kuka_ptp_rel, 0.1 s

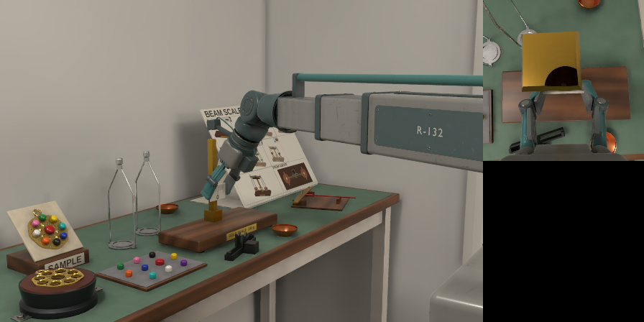R joints 23 90 106 111 14 -59 -25, 798 -268 104, 55 -1 -84, -3 -100 0, 55. Torso joints 626. Base. Camera -23 765 385, 58 -80 -16, -81 -59 0

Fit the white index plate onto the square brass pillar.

PTP_REL {A1 -0.01, A2 -0.34, A3 0.3, A4 0.2, A5 0.05, A6 0.33, A7 -0.08}
GRIP(45.1)
